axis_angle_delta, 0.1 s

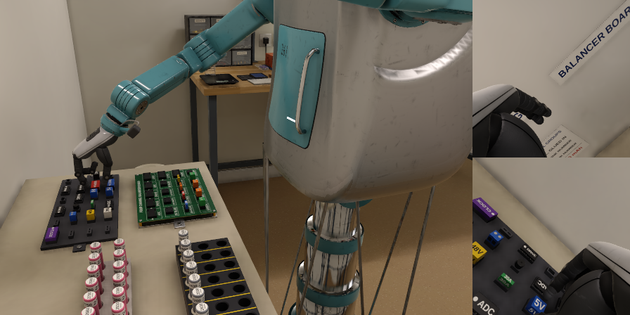R 512 -249 51, -1 0 -100, 100 0 -1, 11, tips 15 29 125, 16 65 126, 6 43 75. L 517 -36 506, 0 0 -100, -100 0 0, 96, tips 15 12 123, 21 -106 124, 4 -106 125. Base. Camera 397 654 476, -23 -89 -39, -97 25 0

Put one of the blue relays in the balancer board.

right position: 0.7 0.0 -1.0; rotation: -0.21 -0.97 -0.06 0.3; gripper: 1.1; thumb: 0.0 0.0 0.0; index: -0.1 0.0 0.0; middle: 0.0 0.0 0.0
left position: 0.0 0.0 0.0; rotation: -0.41 -0.89 -0.19 0.1
base: 0.0 0.0 0.0
